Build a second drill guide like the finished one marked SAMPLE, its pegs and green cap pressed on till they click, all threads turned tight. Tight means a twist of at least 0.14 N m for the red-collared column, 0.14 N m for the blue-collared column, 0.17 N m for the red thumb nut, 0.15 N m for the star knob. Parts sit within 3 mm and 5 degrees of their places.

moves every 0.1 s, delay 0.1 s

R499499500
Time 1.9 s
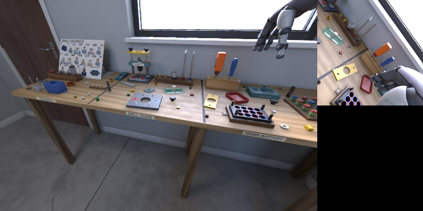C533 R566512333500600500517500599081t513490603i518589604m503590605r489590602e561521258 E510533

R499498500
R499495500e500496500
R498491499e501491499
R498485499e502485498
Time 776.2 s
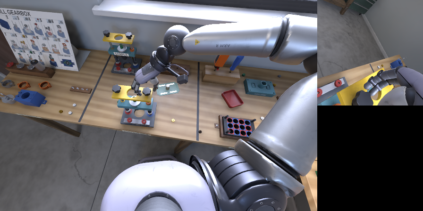C563 R487595315501600500404501472042t512512604i520567605m505567605r492534555e573535293 E494563

R498499499499428501500
R498499499499425501500
R499499499499424501500
R499499499499424500500
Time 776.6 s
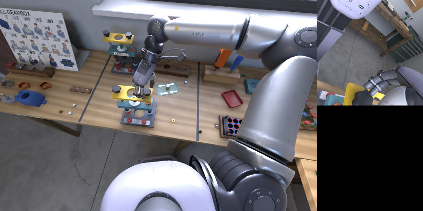C563 R487596315501600501447501415042t512512604i520567605m505567605r492534556e561542304 E494563

R499499499499424500500
R499499498499424500500
R499499498499424500500e457490500
R499499498500424499500e459473490
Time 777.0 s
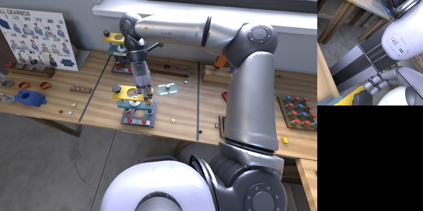C563 R487596315500600500528500404042t512512604i520567605m505567605r492534556e545545309 E494563

R499499499500424499500e463456479
R499499498500424499500e468447469
R500499499500424499500e477446463
R501499499499424499500e492457468
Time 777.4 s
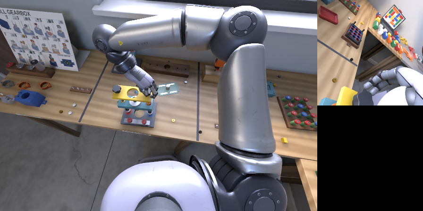C563 R487596315499600500590501456042t512512604i520567605m505567605r492534556e533534304 E494563

R502499500499424499500
R501499499499424499500
R500499500500424500500
R500499499500428500500
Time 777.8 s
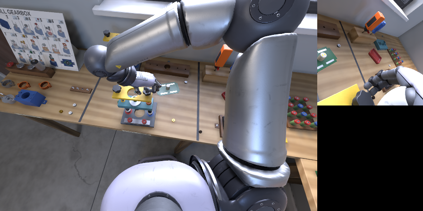C563 R487596316500600500593500537042t512512604i520567605m505567605r492534556e533523296 E494563

R499499499500437500500
R499499498500452499500
R499499499501471500500
hold
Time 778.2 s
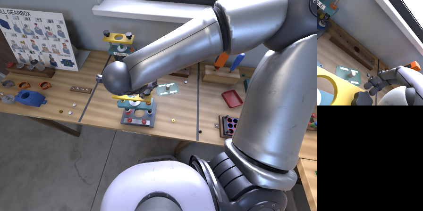C563 R487596315500600499545501589042t512512604i520567605m505567605r492534556e545522295 E494563

R499499500500495500500
hold
hold
R499500499
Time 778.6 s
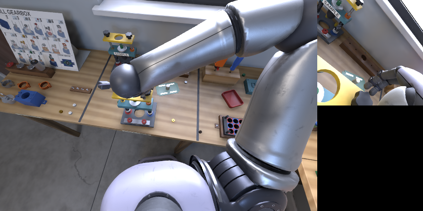C563 R487595315500600500534500594042t512512604i520567605m505567605r492534556e549522294 E494563

Rt500508500i500493500m500492500
Rt500512500i500488500m500488500
Rt500512500i500488500m500488500
Rt501504499i500499500m500499499
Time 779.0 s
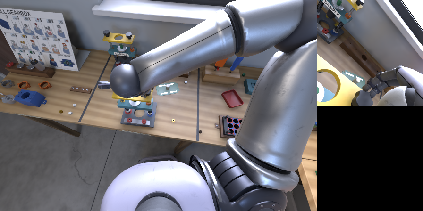C563 R487595315500600500534500594028t512518605i520559605m505559606r492534556e549522294 E494563

Rt501510498i499498499m500498498r500500498
Rt502517495i499495498m500495497
R500500500500506500500i499493498r500500497
R500499501500519500500t502518495i499490498m500491497
R500499501500535500500r500500498
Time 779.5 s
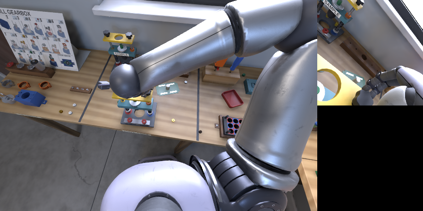C563 R487596315500600500535500594026t513520604i520559605m505559605r492534553e548522295 E494563

R500499501500552500500r500500498
R499499501501563500500t501518495r500500498
R499499500501570499500r500500498
R500499500500573499500
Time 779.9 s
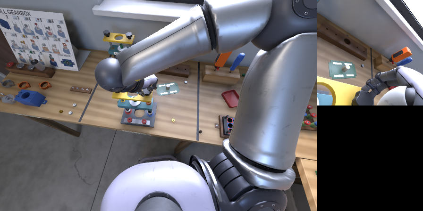C563 R487596316499600499574501568025t512520604i520558605m505558605r492534551e539521295 E494563

R500499500500573499500t503519495i498492498r500500498
R500499499500573499500
R500499499500573499500
R500499499500573499500r500501499
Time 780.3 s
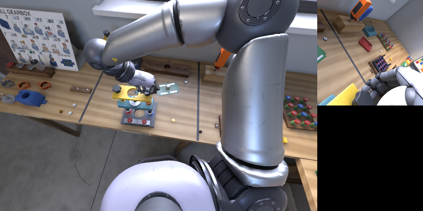C563 R487596315500600500600500494025t511520604i520558605m505558605r492534549e529524297 E494563

R500499499500573500500
R499499499500573500500e521509509
R499499499500573500500e537517514
R499499499500570499500m500493498r500501499e549525516
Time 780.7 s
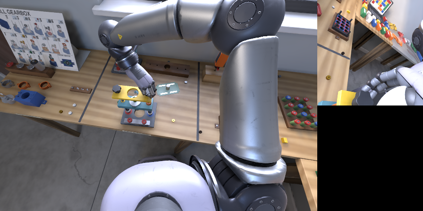C563 R487596315500600500565500424025t512520604i520558605m505558605r492535548e531527300 E494563

R500499499499563499500e554529515
R500499499499556499500e553528510
R499499499499551500500e551527505
R499499499500549500500e549526500
